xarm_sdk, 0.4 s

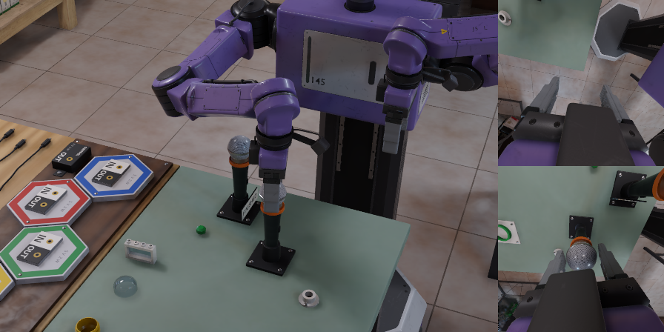R 502 -23 170, 0 0 -100, -96 -28 0, 64. L 301 160 232, 0 0 -100, -100 -4 0, 80. Camera 1642 399 1118, -75 -31 -59, -39 92 0
right.set_servo_cartesian([502.3, -23.2, 170.4, 179.8, 0.1, -73.8])
right.set_gripper_position(579)
left.set_servo_cartesian([300.8, 159.9, 232.0, -180.0, -0.3, -88.0])
left.set_gripper_position(727)

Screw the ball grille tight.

right.set_servo_cartesian([502.4, -23.1, 170.5, 179.8, 0.1, -72.0])
right.set_gripper_position(434)
left.set_servo_cartesian([300.6, 159.7, 232.2, -180.0, -0.3, -87.9])
